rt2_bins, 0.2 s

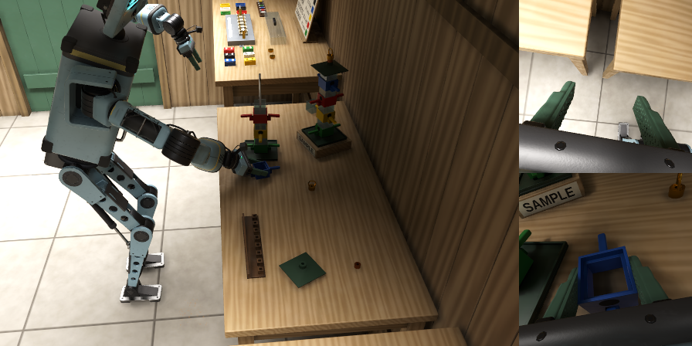R 597 -173 789, 85 19 -49, 21 -98 -2, 56. L 357 404 973, 44 -4 -90, -8 -100 1, 72. Base. Camera 470 -1720 1968, 6 79 -61, 100 -8 -1

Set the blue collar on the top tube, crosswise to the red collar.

0 128 128 129 128 128 128 149 128 128 128 128 128 128 87 128 128 128
